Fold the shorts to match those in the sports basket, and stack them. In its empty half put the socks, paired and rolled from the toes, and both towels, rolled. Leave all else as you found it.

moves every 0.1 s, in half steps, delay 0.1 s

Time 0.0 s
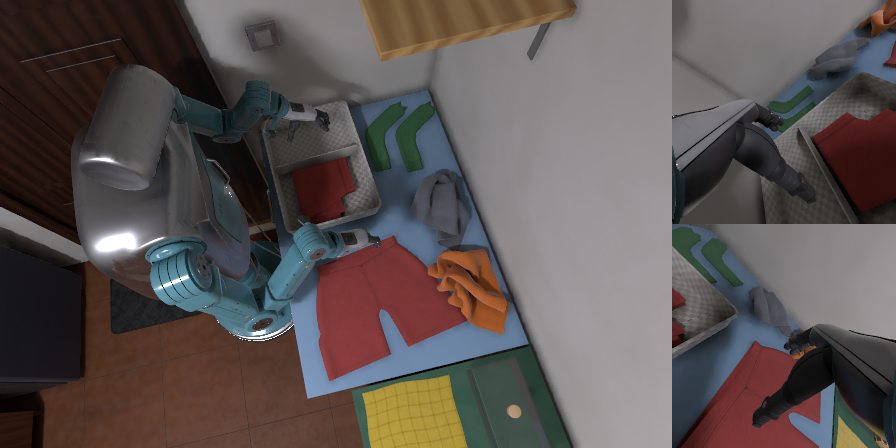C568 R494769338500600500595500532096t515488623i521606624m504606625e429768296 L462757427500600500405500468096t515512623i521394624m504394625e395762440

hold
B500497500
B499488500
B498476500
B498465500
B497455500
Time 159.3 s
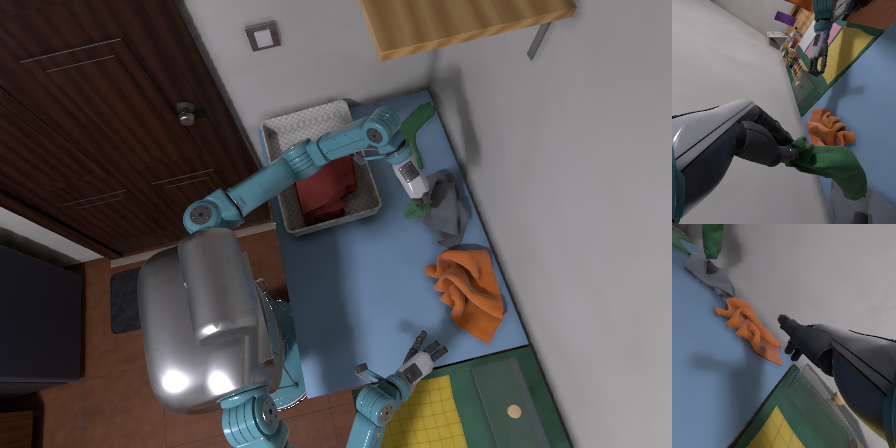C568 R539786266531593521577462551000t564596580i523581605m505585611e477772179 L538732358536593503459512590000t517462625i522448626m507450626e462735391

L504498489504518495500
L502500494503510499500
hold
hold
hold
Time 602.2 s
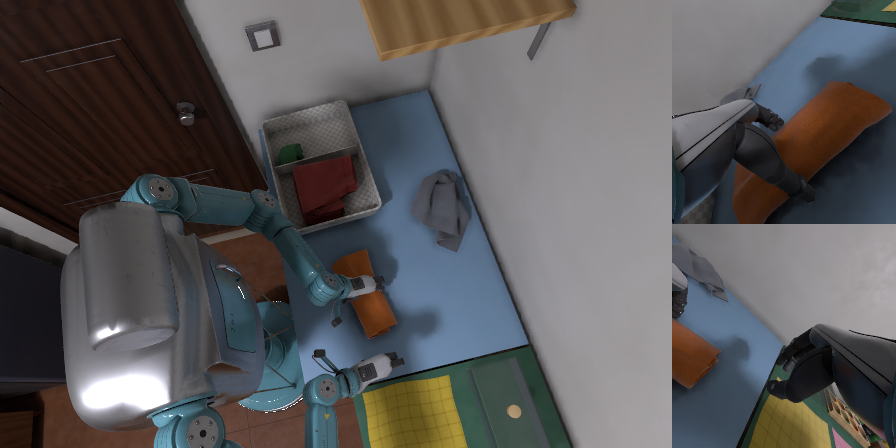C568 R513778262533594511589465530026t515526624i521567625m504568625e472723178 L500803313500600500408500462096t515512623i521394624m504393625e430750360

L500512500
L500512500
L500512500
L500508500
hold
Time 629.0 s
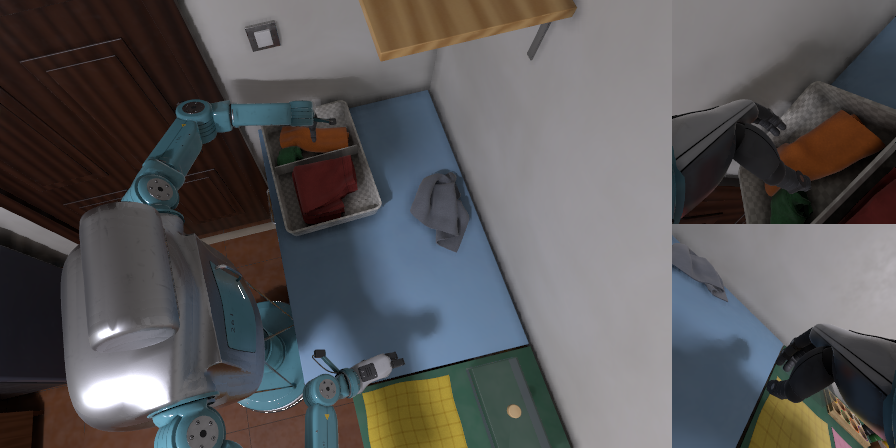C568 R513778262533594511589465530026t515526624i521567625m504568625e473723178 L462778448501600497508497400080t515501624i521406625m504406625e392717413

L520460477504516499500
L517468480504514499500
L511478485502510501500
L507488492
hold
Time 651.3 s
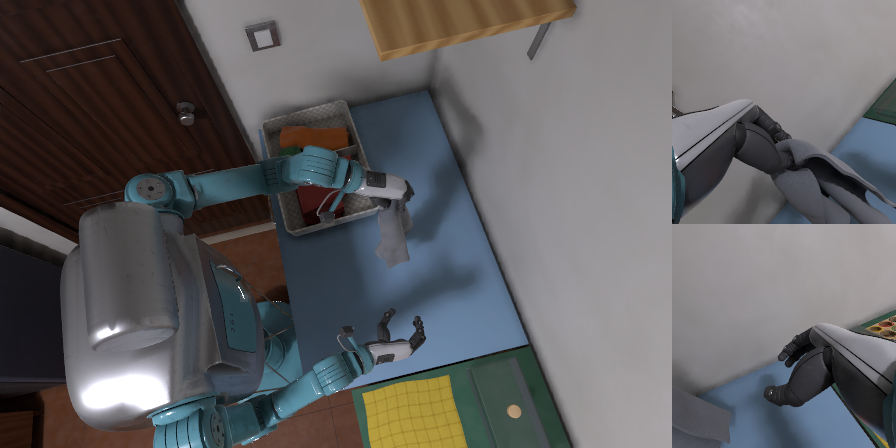C568 R524746286532550581593500464044t515517624i521577625m504576625e432766230 L521704340534594499406534502003t512469625i522450625m502450626e448723372

hold
hold
hold
hold
hold
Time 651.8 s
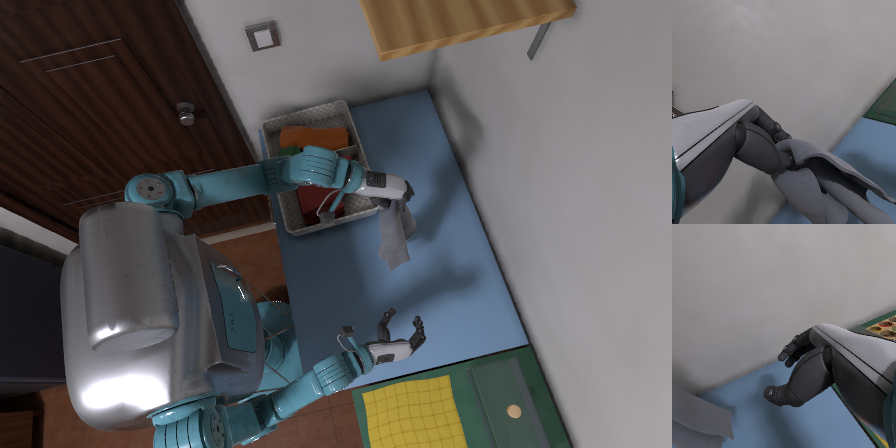C568 R524746286532550581593500464044t515517624i521577625m504576625e432766230 L521704340534594499406534502003t512469625i522450625m502450626e448723372

hold
hold
hold
hold
hold
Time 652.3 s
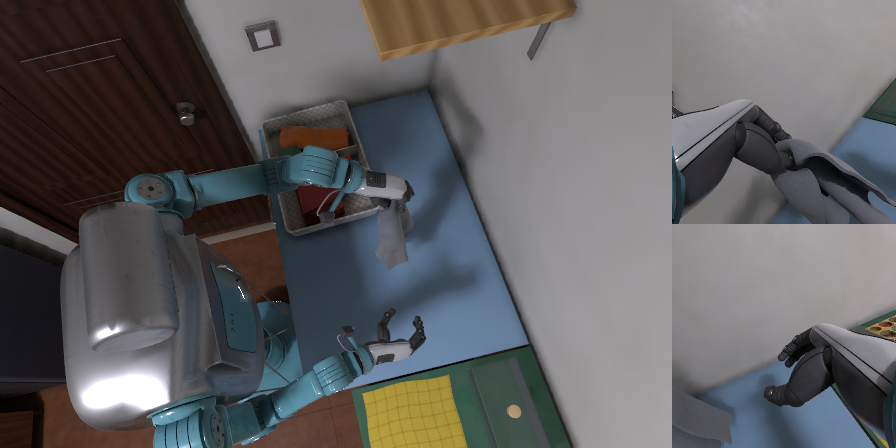C568 R524746286532550581593500464044t515517624i521577625m504576625e432766230 L521704340534594499406534502003t512469625i522450625m502450626e448723372

hold
hold
hold
hold
hold
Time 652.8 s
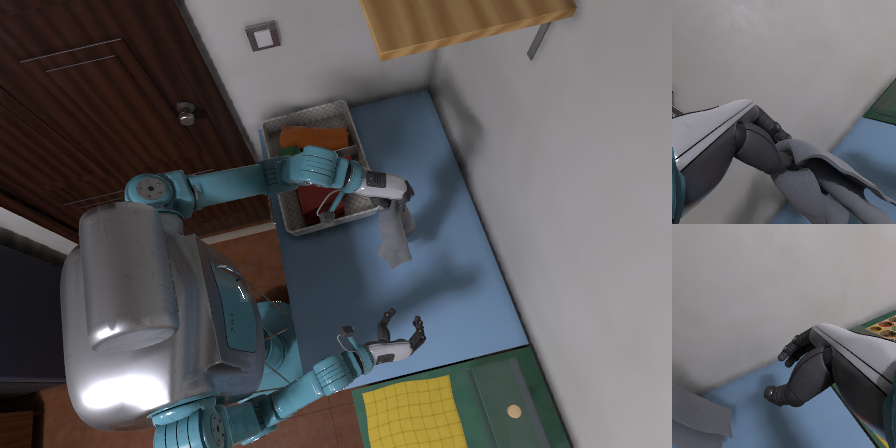C568 R524746286532550581593500464044t515517624i521577625m504576625e432766230 L521704340534594499406534502003t512469625i522450625m502450626e448723372

hold
hold
hold
hold
hold
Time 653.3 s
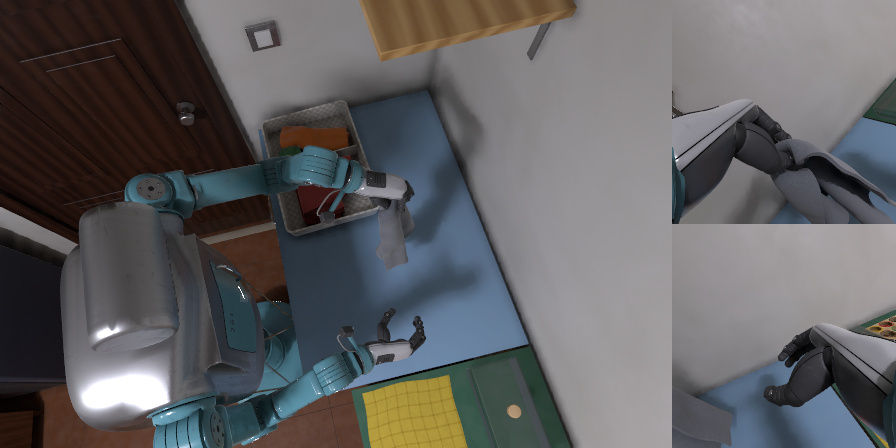C568 R524746286532550581593500464044t515517624i521577625m504576625e432766230 L521704340534594499406534502003t512469625i522450625m502450626e448723372

hold
hold
hold
hold
hold
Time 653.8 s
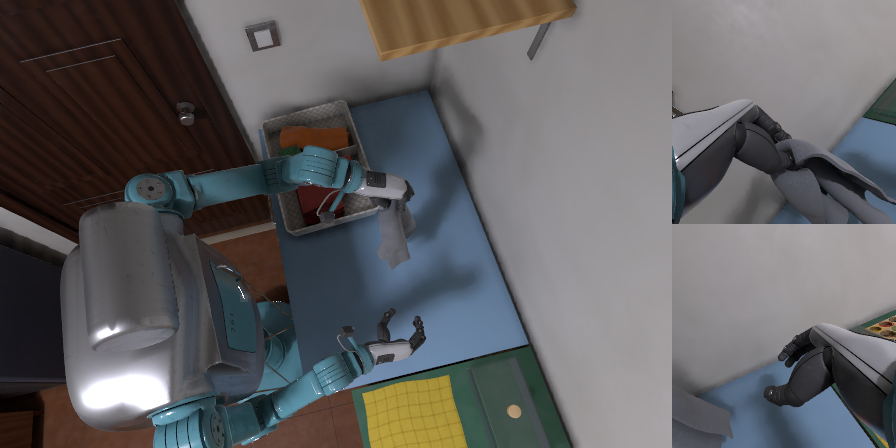C568 R524746286532550581593500464044t515517624i521577625m504576625e432766230 L521704340534594499406534502003t512469625i522450625m502450626e448723372

hold
hold
hold
hold
hold
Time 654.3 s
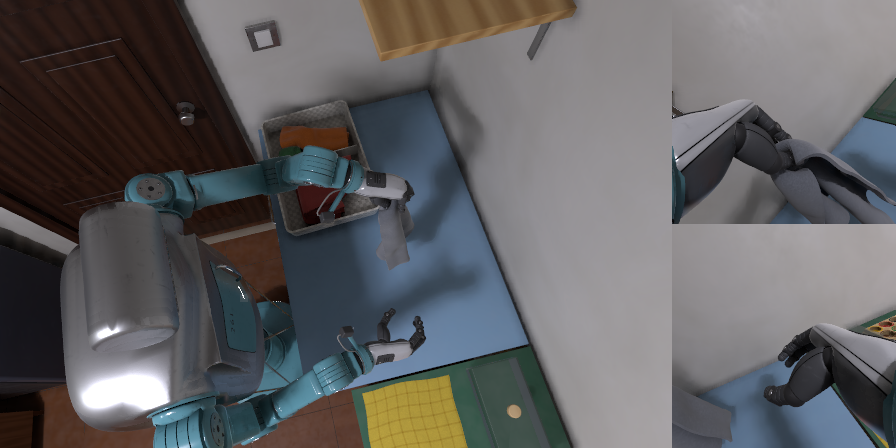C568 R524746286532550581593500464044t515517624i521577625m504576625e432766230 L521704340534594499406534502003t512469625i522450625m502450626e448723372

hold
hold
hold
hold
hold
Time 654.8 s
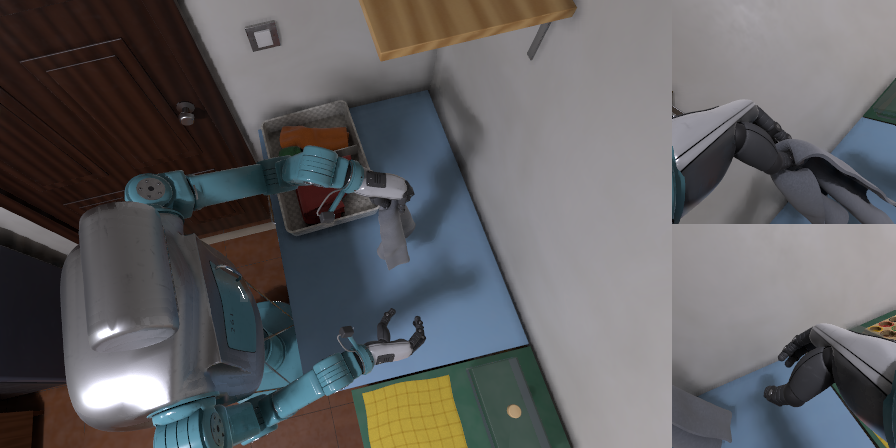C568 R524746286532550581593500464044t515517624i521577625m504576625e432766230 L521704340534594499406534502003t512469625i522450625m502450626e448723372

hold
hold
hold
R499502497497498495500t500504500i500496500m500496500e499500485 L501494498
R499502497494498486500t500503500i500498500m500499500e496500467 L501486496e503482509
R497504495489498475500t500509499i500495499m500497499e491498451 L502478494e505468518
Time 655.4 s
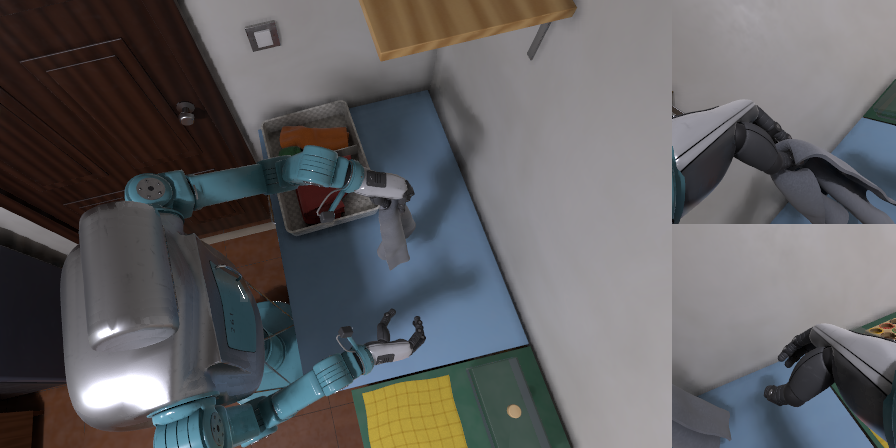C568 R524746286533550580593497464041t515519624i521575625m504575625e432766229 L522703340534594498406534502003t512469625i522450625m502450626e448722372

R497506495486496470500t500502500i500498500m500498500e490496440 L502474494e506462521
R495508496485494468500t500505500i500496500m500497500e490494440 L502470494e507460517
R497508497486494466500t500498501i500500501m500499501e485496455 L502470494e508466509
R497506497484496465500t500504500i500498500m500499500e478498470 L502472494e509470505
R497506497484496465500t500498500i500501500 L500472494e508470502
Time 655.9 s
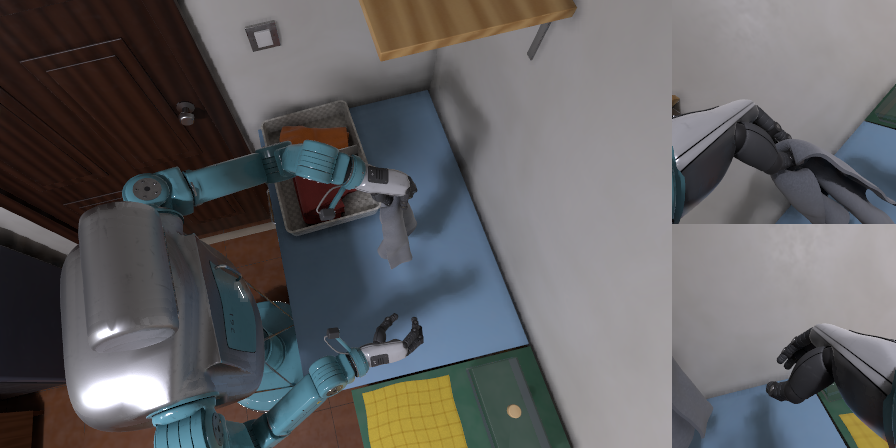C568 R524748285544549576589466470033t515523624i521571625m504572625e430766216 L522696339534594499406534502003t512469625i522450625m502450626e450713376

R497506497486496466500 L500472494e507468504
R496508499486494466500 L502472494e507468504
R496508499486494466500 L502474494
R499506497486496466500 L502472494
R499506497486496466500 L502474494e505476497
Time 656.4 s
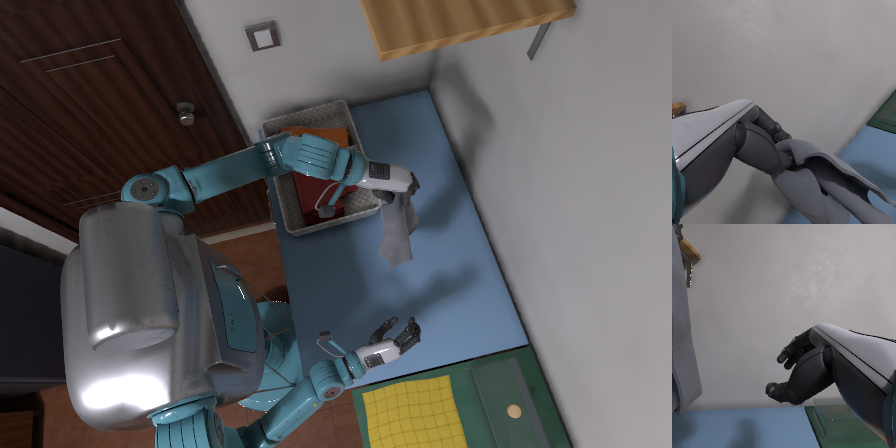C568 R523750284556543571573434482035t515522624i521572625m504572625e423765212 L523688337534594499406534502003t512469625i522450625m502450626e452705377

R498506499486496466500 L502474494e504470501
R498506499486496466500 L502476494e503468503
R497506501486496466500 L502478494e504470501
R498506499484494465500 L501478496
R498506499483494467500 L501478496
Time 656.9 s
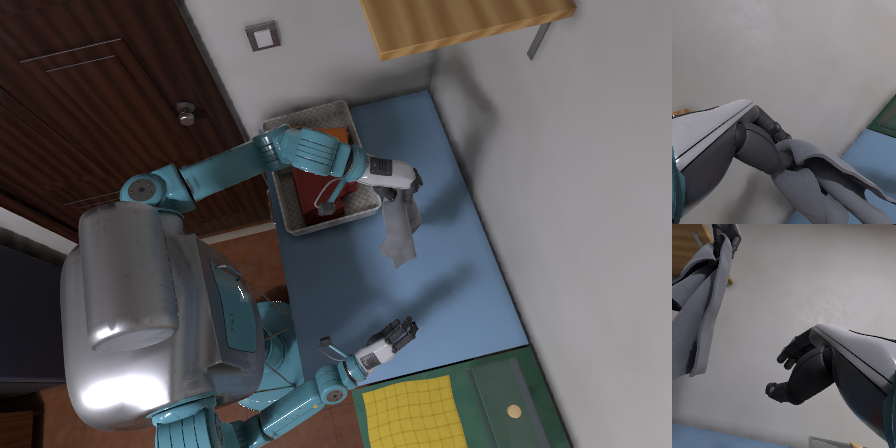C568 R523751284565533568549413495035t515522624i521572625m504572625e419766216 L523682336534594499406534502003t512469625i522450625m502450626e453697377

R500504500485496468500 L502478494
R500504500486496466500 L502480494e502472501
R498504499486496466500 L501482498e498472508
R498502499486496466500 L501482498e499472504
R499502502485500468500 L501482496
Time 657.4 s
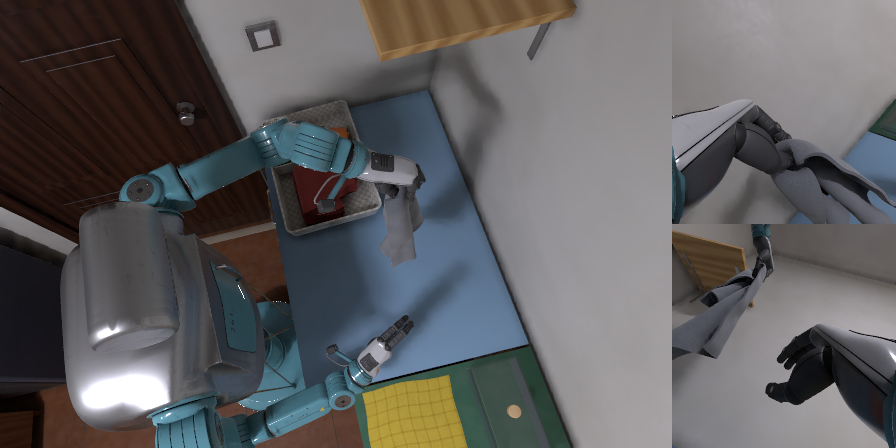C568 R523751284571522567523403507035t515522624i521572625m504572625e420766219 L523677335534594499406534502003t512469625i522450625m502450626e453692377

R499502502487508469500e507502517 L501484496
R499504504489514469500 L501486496
R498502506489516469500e500502525 L501484498e497478503
R498502508489518469500e504500520 L501484498e496472507
R497504510489518469500e507500519 L501484498e496476505
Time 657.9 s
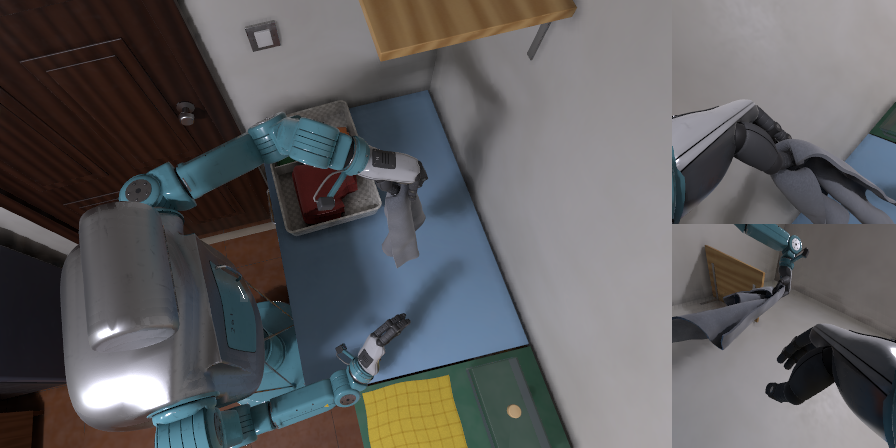C568 R523751284582505557493402519035t515522624i521572625m504572625e421767226 L524673334534594499406534502003t512469625i522450625m502450626e453686377

R499504510489518469500e508500520 L501486496
R499504510489518469500e513500517 L501486498
R498502512489518469500e517500514 L501484496
R498502512489518469500e519500512 L501484496
R500504513489518469500e522500511 L501486496
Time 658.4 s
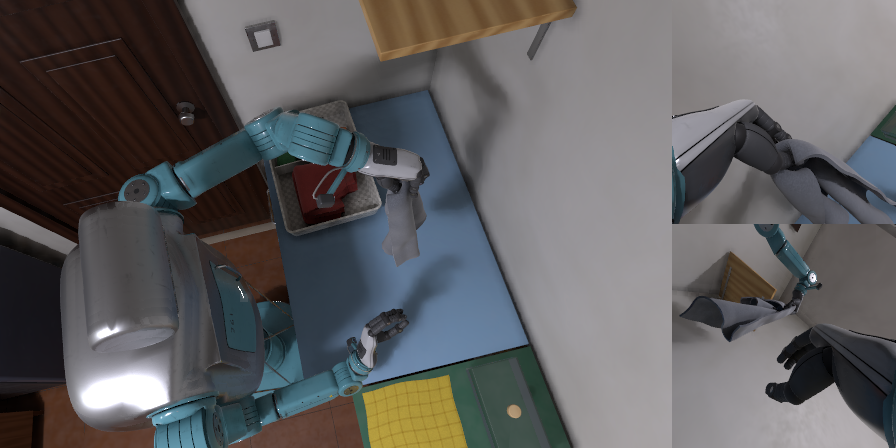C568 R522751286589487544472409530035t515522624i521572625m504572625e423767230 L524669333534594499406534502003t512469625i522450625m502450626e453683376

R500504515489516469500e527500509 L501486498e496480501
R499504516489516469500e529498507 L501486498e494476504
R501502517489518469500e532498506 L501486498e494478504
R500504519489518469500e534498507 L499488496
R500504519489518469500e536496507 L501488498
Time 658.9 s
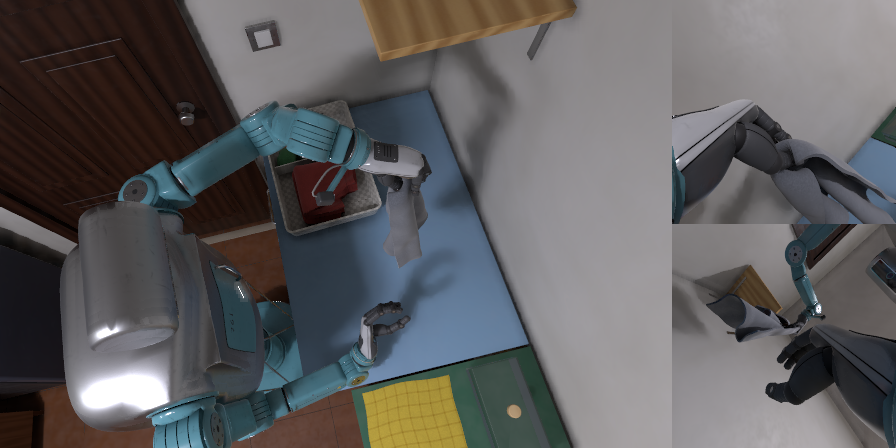C568 R522751291587463531452425545035t515522624i521572625m504572625e432766233 L524665332534594499406534502003t512469625i522450625m502450626e452678376

R500502519489518469500e538494506 L501488498
R502502520489518469500e540492507 L501488498
R502502520489518469500 L501490496
R502502521489518469500 L501490496e495484503
R501502523489518469500e538490519 L501490498e492478504
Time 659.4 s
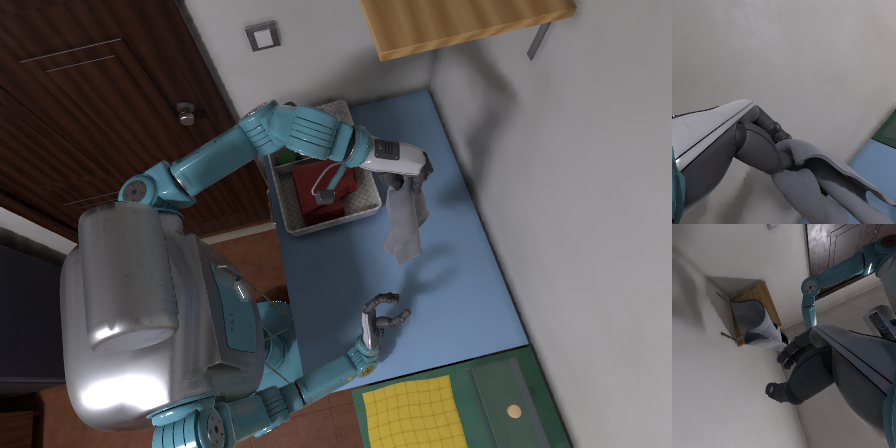C568 R522751295578441522442446561035t515522624i521572625m504572625e441764236 L525663331534594499406534502003t512469625i522450625m502450626e452675375

R501502523489518469500e544486512 L500488500e492480504
R503502522489516469500e544484514 L501490498
R503500522489516469500e542482520 L501492498
R503500524489518469500e542482520 L501492498
R502500526489518469500e544478518 L500492500
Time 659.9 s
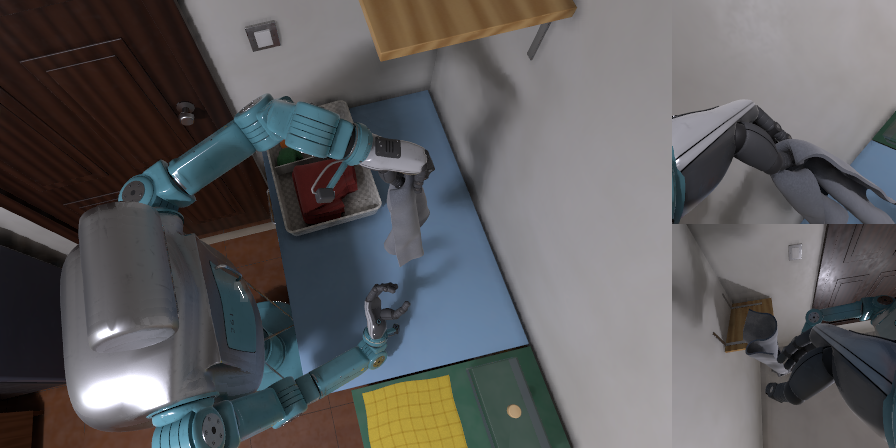C568 R522751301563424517440467573035t515522624i521572625m504572625e451761240 L525660331534594499406534502003t512469625i522450625m502450626e451672375

R502500526489518469500e546474521 L499492497
R504498527489518469500e548470522 L501494498
R504498527489518469500e549466524 L500494500
R504498527491518470500e550462529 L500496500
R503498522491514476500e545460531 L500496500
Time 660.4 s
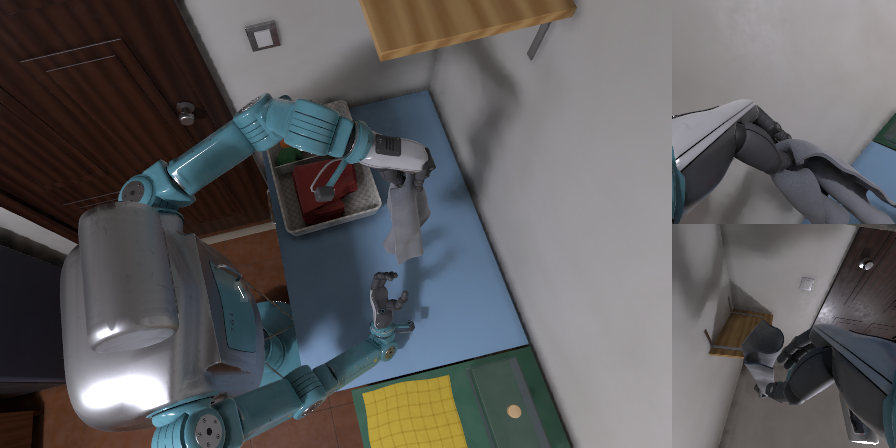C568 R522750307542411516447491584035t515522624i521572625m504572625e463754246 L525659331534594499406534502003t512469625i522450625m502450626e451671375

R503498516493510483500e533464527
R500498506497506491500e519478519
R499500502
hold
hold
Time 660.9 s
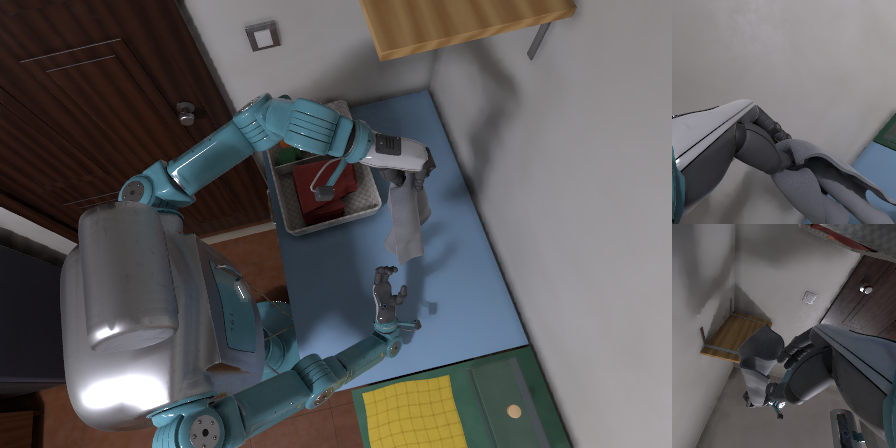C568 R522750310533407517452500588035t515522624i521572625m504572625e470746252 L525658331534594499406534502003t512469625i522450625m502450626e451670374

hold
hold
hold
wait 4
R503494505t500503500i500497500m500497500
R505484510501500498500i500498500m500499500
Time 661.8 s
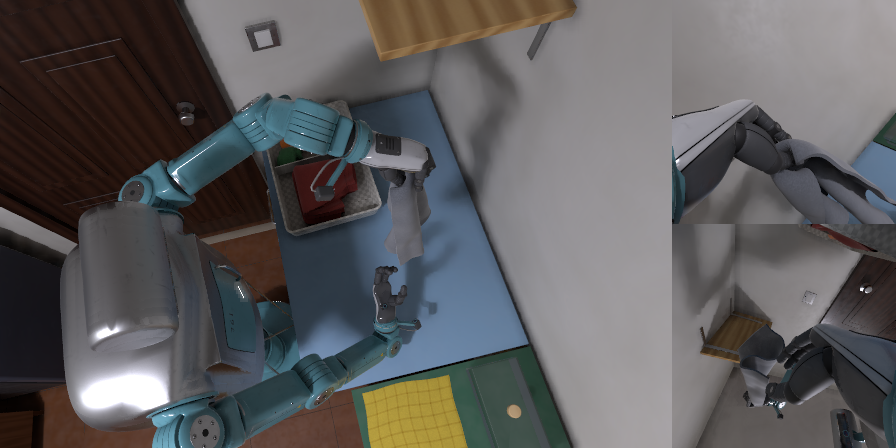C568 R522750310533407517452499588035t515522624i521572625m504572625e470746252 L525658331534594499406534502003t512469625i522450625m502450626e451670374

R510476516t500509499i500494499m500498500
R510470520501502496500t500499500i500499500m499500500
R511466518t500505499i500496499m500497499e502504486
R512464516501502498500t500498500i500501500m500499500e502506480
R511466512t500503500i500499500e500508481
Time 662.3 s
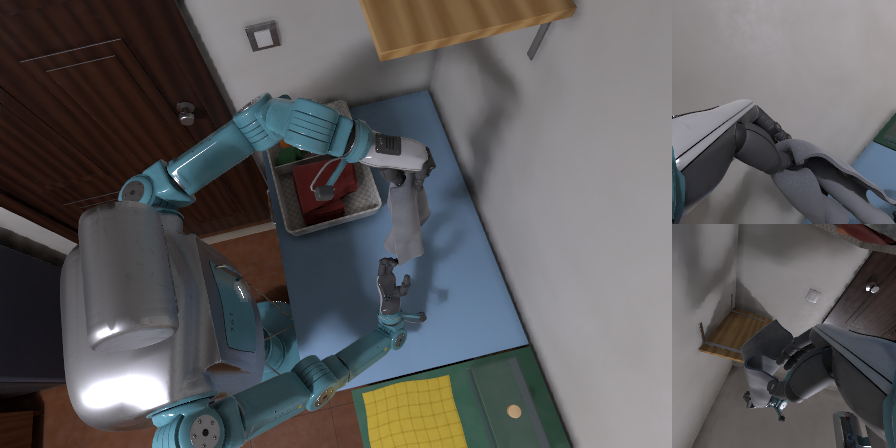C568 R524741315531406516453500588025t515528624i521567625m504568625e470747249 L525658331534594499406534502003t512469625i522450625m502450626e451670374

R512464508t500507499i500496500m500499500e499508485
R513464506t501510498i500494499m500497499e499506483
R513462506t500496501i500502501m500500501e502504486
R511468506m500501501e501502490
R508478502i500505501e502502492
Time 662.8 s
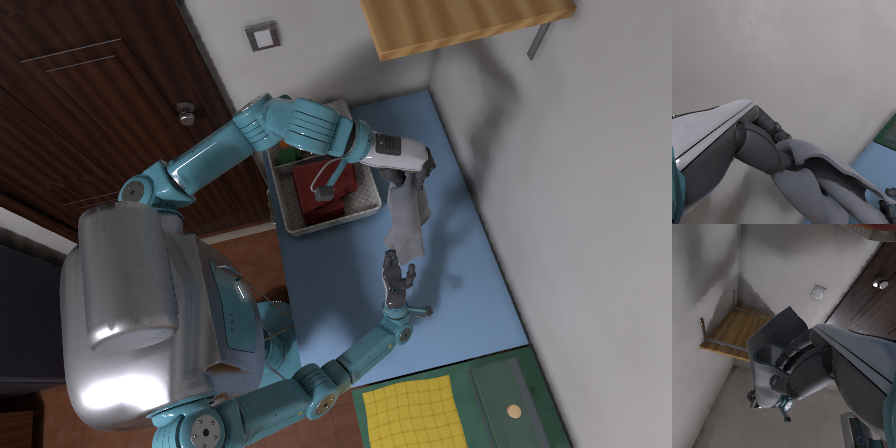C568 R527732317531406516454500589020t516531623i521565625m504568625e470748246 L525658331534594499406534502003t512469625i522450625m502450626e451670374

R504488501e501502496
R500496500e501502498
hold
hold
hold
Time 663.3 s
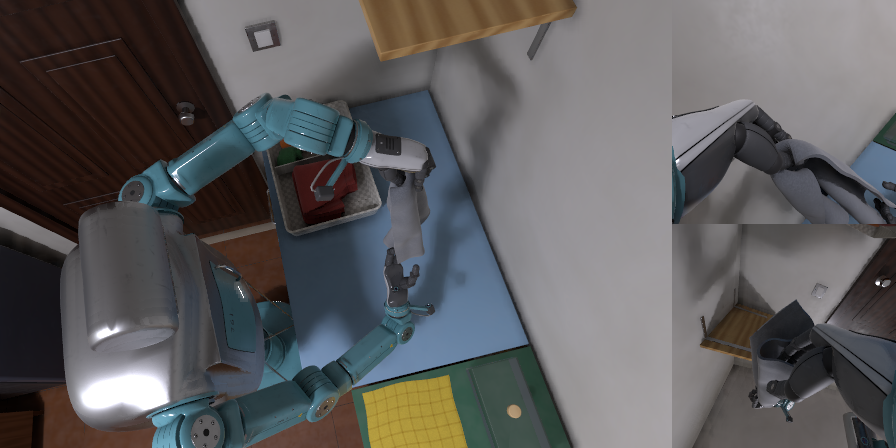C568 R528730317531406516454500589028t515525625i521568625m504568626e470749245 L525658331534594499406534502003t512469625i522450625m502450626e451670374

hold
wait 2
Rt500504500i500497500m500497500
Rt500506500i500495500m500494500
Rt500506500i500495500
Rt500505500i500494500m500494500
